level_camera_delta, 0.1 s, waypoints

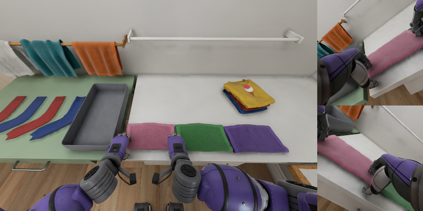R 57 534 177, 0 97 22, 0 -22 97, 49, tips 15 13 124, 21 78 125, 4 77 125, -12 78 121. L -141 532 176, 0 97 23, 1 23 -97, 47, tips 16 -15 125, 21 -78 125, 4 -77 125, -13 -78 122. Base. Head 0 52. Camera 1357, 0 78 62, 100 0 0

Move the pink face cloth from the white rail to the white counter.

R500500500501500500499t500501500i500500500m500500500r500500500 L500500500500500500500t500500500i500500500m500500500r500500500 B500500500 E500500
